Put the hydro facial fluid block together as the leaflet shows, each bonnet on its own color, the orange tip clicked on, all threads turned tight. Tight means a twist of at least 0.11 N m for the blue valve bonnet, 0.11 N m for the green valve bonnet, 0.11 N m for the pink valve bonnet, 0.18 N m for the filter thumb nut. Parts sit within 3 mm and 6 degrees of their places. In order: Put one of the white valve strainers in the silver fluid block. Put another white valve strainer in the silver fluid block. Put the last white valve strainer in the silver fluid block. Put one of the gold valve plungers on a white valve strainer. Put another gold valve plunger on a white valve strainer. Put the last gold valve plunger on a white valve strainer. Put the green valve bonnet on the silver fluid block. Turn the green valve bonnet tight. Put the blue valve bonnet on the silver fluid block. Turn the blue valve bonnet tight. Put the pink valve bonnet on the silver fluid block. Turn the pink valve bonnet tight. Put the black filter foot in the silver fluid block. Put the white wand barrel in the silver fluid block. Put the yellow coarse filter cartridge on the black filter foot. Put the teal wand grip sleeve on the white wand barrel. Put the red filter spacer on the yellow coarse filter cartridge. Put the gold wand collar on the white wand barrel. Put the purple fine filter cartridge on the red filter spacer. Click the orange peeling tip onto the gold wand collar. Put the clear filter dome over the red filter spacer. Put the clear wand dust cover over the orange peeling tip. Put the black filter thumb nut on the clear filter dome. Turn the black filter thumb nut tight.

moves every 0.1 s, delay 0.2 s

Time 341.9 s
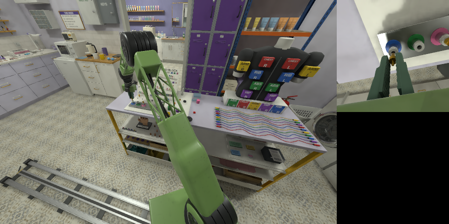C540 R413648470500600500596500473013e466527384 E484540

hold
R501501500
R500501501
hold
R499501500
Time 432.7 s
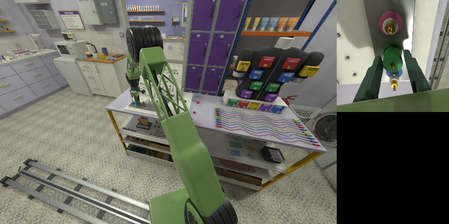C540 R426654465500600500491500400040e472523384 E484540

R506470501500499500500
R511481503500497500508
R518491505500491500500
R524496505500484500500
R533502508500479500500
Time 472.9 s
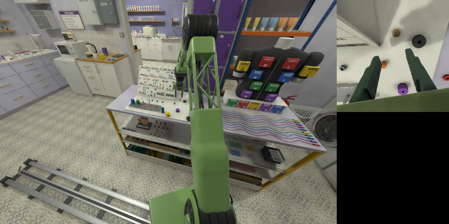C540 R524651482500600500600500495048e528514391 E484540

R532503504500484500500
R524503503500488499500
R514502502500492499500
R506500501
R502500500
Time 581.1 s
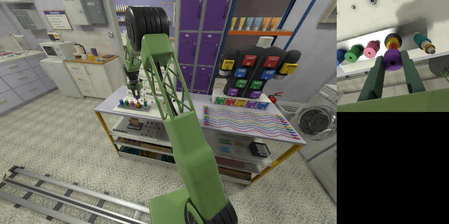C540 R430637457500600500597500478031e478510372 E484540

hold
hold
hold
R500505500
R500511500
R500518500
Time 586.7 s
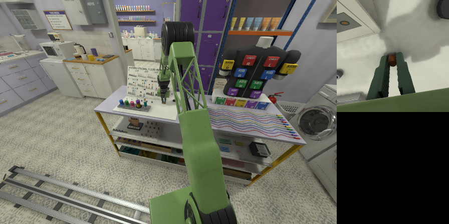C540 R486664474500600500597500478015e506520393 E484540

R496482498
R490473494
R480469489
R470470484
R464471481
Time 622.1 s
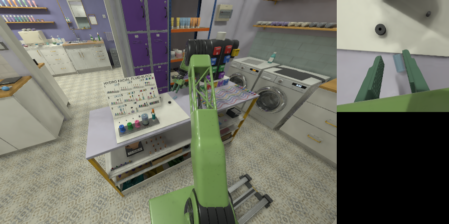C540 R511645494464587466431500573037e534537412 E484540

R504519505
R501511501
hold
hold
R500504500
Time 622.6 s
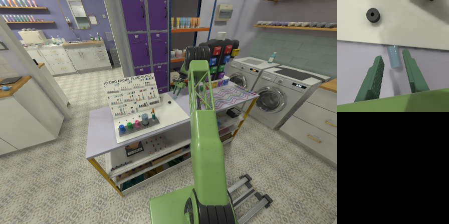C540 R513655498464587465430500572037e535546417 E484540

R500510499
R500516499
R500518500
R500516501
R500511500
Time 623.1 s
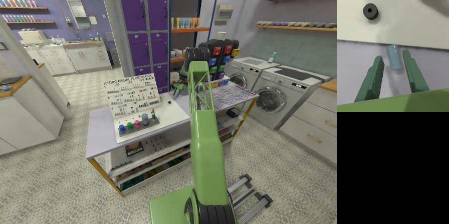C540 R513660498464587465430500572037e535547419 E484540

R500506500
R500502500500500500485
hold
hold
hold
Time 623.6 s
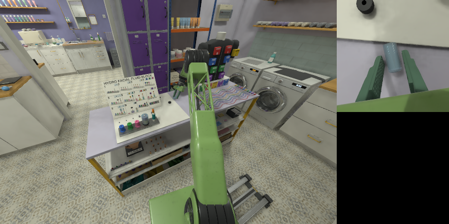C540 R513664498464587465430500572030e535550420 E484540

hold
R500494500
R499487499
R497478495
R495475492
R495480491502503497500
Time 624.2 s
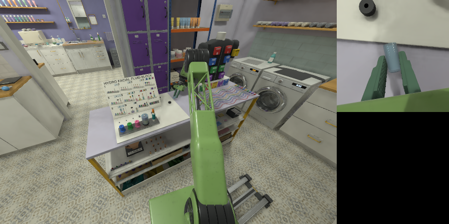C540 R513661498464587465430500572024e535548419 E484540

R495491491504507493500
R493493488506509491500
R490493483507510490500
R485490475508513486500
R482487468510516483500
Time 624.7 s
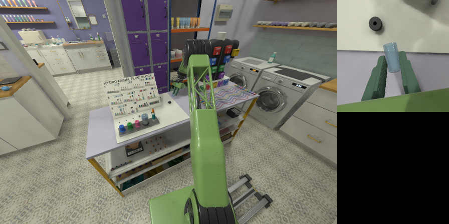C540 R510653492469591473437502578024e532535410 E484540

R481484465511517483500
R484485467510517483500
R485486469508516484500
R485486469506515484500
R486486469504514483500
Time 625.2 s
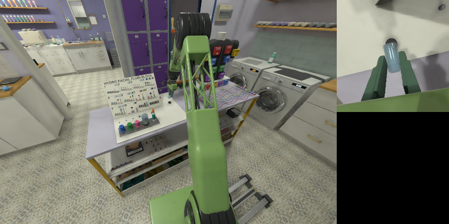C540 R501646476493600496463501593024e518512387 E484540

R486487468502515483500
R486485466502516482500
R485484463501516481500
R482482458500518479500
R481481454498520477500
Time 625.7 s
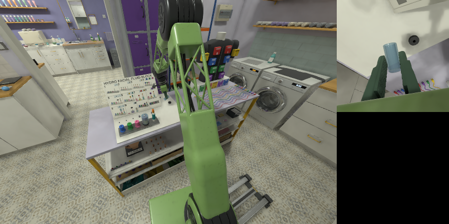C540 R493638458525597502492500600024e503502372 E484540

R480479452494520477500
R479478452492520478500
R479478451491520478500
R479480453491519480500
R481483461492516483500
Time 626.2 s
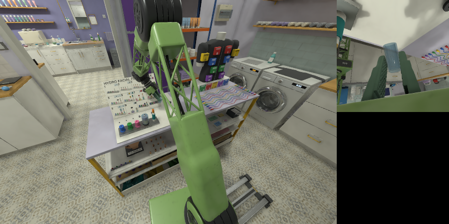C540 R482627433559579482527501596024e486502365 E484540

R486486470493513486500
R491491481493512488500
R494497487494510491500
R494503488497505495500
R494507488
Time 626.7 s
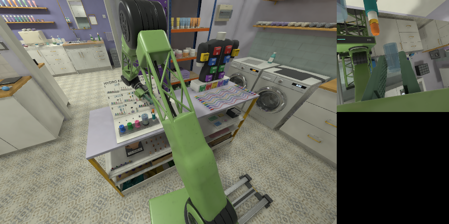C540 R474618414571554456553500585024e475508367 E484540

R495512493499501500500
R498511498
R499506500
R500501499
hold
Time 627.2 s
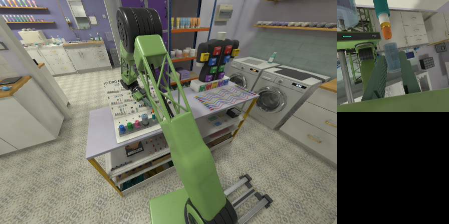C540 R471622409571550451557500582024e472511369 E484540

hold
R500506501501500502500
R500512501502500504500
R500514500
R500513500
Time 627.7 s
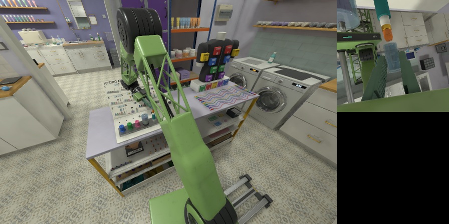C540 R471624409571551451557500582024e472511370 E484540

R500509501
R501504500
R501502500
R500502501
R499501501
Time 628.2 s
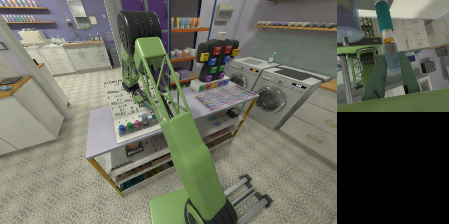C540 R471629409569553452557501582024e471513371 E484540

hold
R499501499
hold
R500501500
R501502500
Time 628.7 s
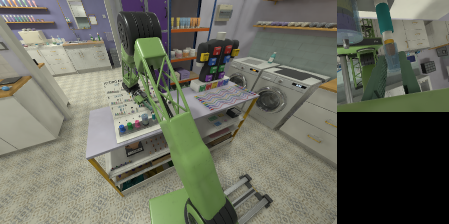C540 R471630409569553452557501582024e471513372 E484540

hold
hold
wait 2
R500501500
R500502500
R500503500
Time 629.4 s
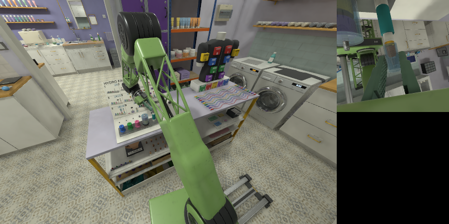C540 R471630409569553452557501582024e471513372 E484540

hold
R500501501
hold
R499501500
hold
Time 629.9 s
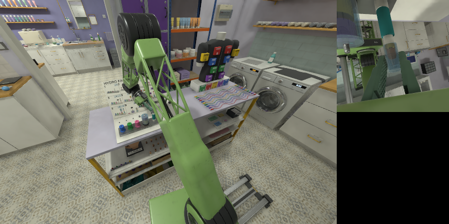C540 R471632410569553452557501582024e471514372 E484540

R500501499
R501502500
hold
R500501500
hold
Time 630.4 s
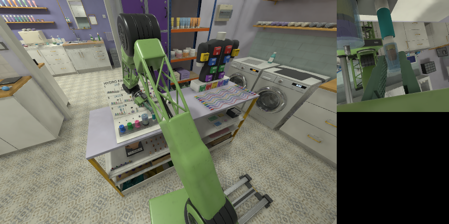C540 R471632409569553452557501582024e470514373 E484540

hold
R500499500
R500498500
R500498500
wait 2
R500498500499500499500
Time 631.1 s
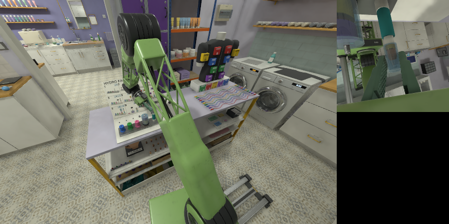C540 R471632409569553452557501582024e471514372 E484540

R500497501498500498500
R500500501499500498500
R500502501
R500502500
R500501499
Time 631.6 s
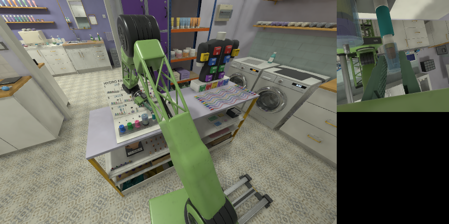C540 R471631410571551451557501582024e470515373 E484540

R500501498
hold
R501501501
R501501501
R500502500
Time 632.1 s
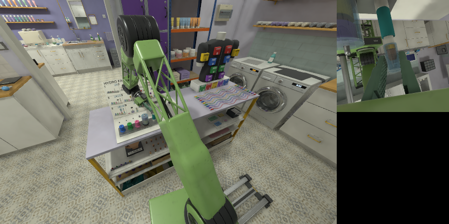C540 R471632409571551451557501582024e470515373 E484540

R499502500
hold
hold
hold
R500504500
R500506500
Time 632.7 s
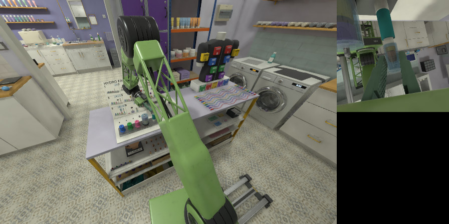C540 R471633409571551451557501582024e470516374 E484540

R500507500
R500505500500500500509
R500503500
hold
hold
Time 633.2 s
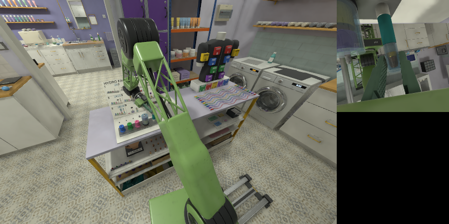C540 R471635409571551451557501582027e469517375 E484540

R500499500
R500493500
R500485500
R500475500
R501469502
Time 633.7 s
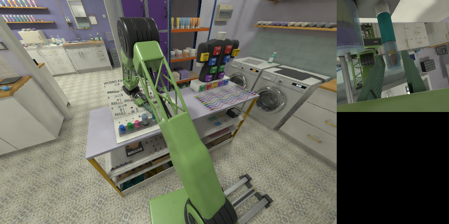C540 R471633409571551451557501582033e469517374 E484540

R504474506500498501500
R506486511501496503509
R510501522504490508500
R516510532506484513500
R519518542508480517500
